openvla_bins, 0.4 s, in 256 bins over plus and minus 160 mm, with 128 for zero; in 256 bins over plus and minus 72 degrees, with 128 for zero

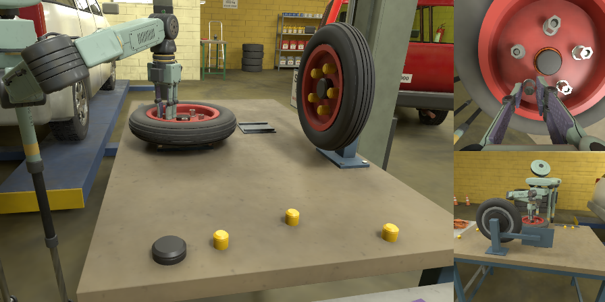R -186 -117 1012, -3 93 36, 91 17 -37, 25. Base. Camera 357, 3 -93 -35

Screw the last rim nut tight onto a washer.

128 128 128 131 51 98 54 128 128 128
